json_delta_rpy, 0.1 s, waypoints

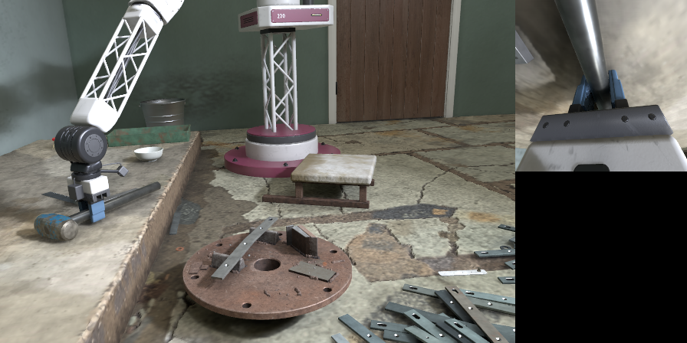R 754 -821 19, -1 0 -100, 76 65 -1, 25. Camera 1885 -723 404, -92 29 -27, 31 95 -5

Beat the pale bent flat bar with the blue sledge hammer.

{"arm": {"position": {"x": 2.9, "y": -2.6, "z": 14.9}, "rotation": {"roll": -0.6, "pitch": -0.6, "yaw": -0.3}, "grip": 0.00}}
